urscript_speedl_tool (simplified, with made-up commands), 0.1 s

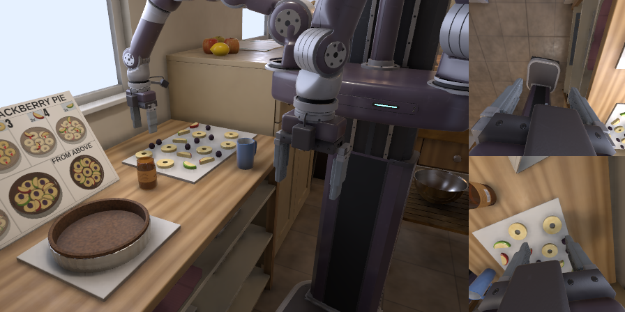R -298 378 1057, 1 100 0, -78 1 62, 72. L 131 289 522, 0 100 0, -81 0 59, 94. Base. Camera 502, 0 42 91, 100 0 0

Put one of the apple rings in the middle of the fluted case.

right: speedl(in_tool([-0.003, 0.036, 0.128, 0.00, 0.00, 0.00]), a=5)
right: rq_move(60)
left: speedl(in_tool([0.000, 0.000, 0.000, 0.00, 0.00, 0.00]), a=5)
left: rq_move(0)
set_base([0.000, 0.000, 0.00])
